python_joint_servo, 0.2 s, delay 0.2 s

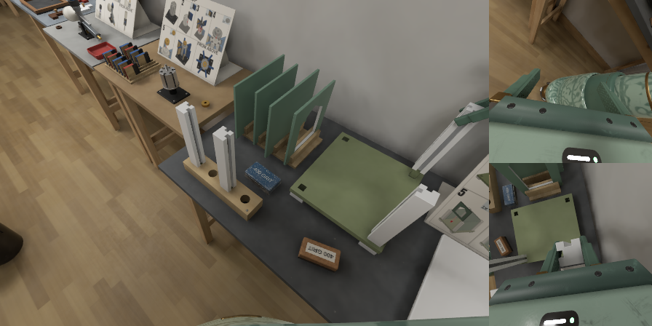R joints 78 65 -78 48 -89 85 -94, 532 -553 1086, 37 37 -85, 71 -71 0, 36. L joints -44 34 0 77 -58 51 -119, 110 350 746, 54 -57 -62, -41 -82 40, 110. Torso joints 445. Base. Head -2 52. Camera 109 -4 1475, 61 -2 -79, -4 -100 0
right.servo_j([1.362, 1.142, -1.359, 0.837, -1.546, 1.483, -1.641])
right.gripper.move(0.036)
left.servo_j([-0.770, 0.599, -0.004, 1.337, -1.020, 0.881, -2.084])
left.gripper.move(0.110)
torso.move(0.445)
base.move(0.000, 0.000, 0.000)
head.move(-0.041, 0.912)

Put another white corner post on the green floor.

right.servo_j([1.337, 1.136, -1.355, 0.826, -1.531, 1.463, -1.648])
right.gripper.move(0.026)
left.servo_j([-0.770, 0.599, -0.004, 1.336, -1.020, 0.882, -2.085])
